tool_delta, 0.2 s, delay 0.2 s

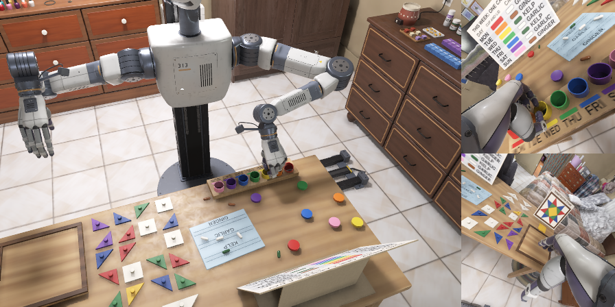R -531 747 798, 0 100 0, 27 0 -96, 96, tips 15 -12 123, 21 106 124, 4 106 125, -13 107 122, -28 104 102. L 151 989 887, 0 100 0, -34 0 94, 4, tips 18 -32 105, 19 -57 106, 6 -44 68, -10 -41 60, -22 -40 55. Base. Camera 1025, 1 71 71, 100 -1 0

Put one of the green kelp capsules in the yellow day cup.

R500500500 L500499501500500500508t500505502i499493503m500500500r500500500l500500500 B500500500
